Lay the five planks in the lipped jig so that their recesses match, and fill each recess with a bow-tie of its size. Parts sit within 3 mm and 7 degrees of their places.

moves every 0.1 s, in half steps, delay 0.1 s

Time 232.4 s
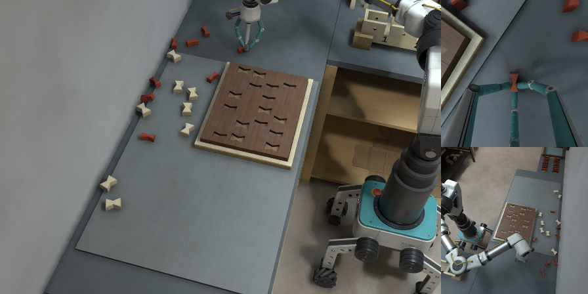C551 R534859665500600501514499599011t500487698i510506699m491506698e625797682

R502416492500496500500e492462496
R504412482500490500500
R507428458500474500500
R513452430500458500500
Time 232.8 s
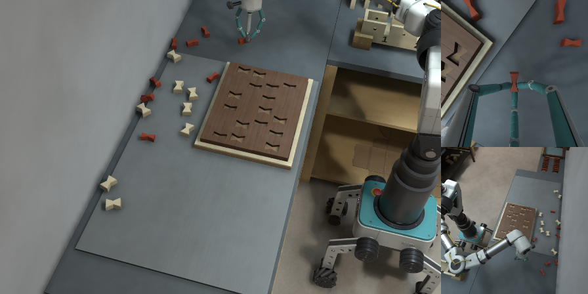C551 R534845664500600501511500599011t500487699i510506699m491506698e624791682

R516476398500438500500
R520488376500422498500
R521496360500412498500e476484478
R523498354500408498500e472474475
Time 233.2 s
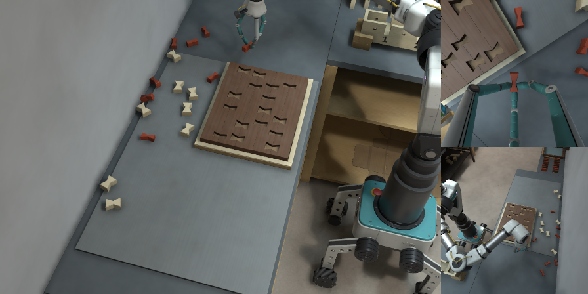C551 R537841643500600501466499594011t500487699i510506699m491506698e620789679

R525498353500408500500e467478471
R525498353498408500500e461494463
R523498354498408500500e455502455
R523498356498410500500e453502449
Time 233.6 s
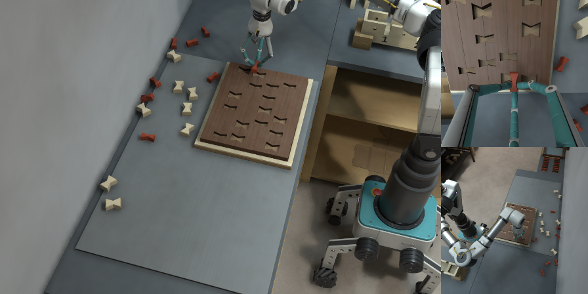C551 R541841621500600501426499567011t500487699i510506699m491506698e615786675

R523498354500410500500
R523498354500408500500
R523498354500408500500
R525498353498408500500
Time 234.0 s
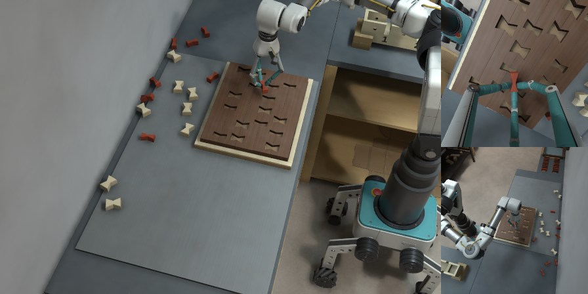C551 R545841593499600500401499511011t500487699i510506699m491506698e604786661

R525498353498408500500e452476421
R523498356500410500500e454466415
R521498362500412500500e458468413
R522502372500420500500
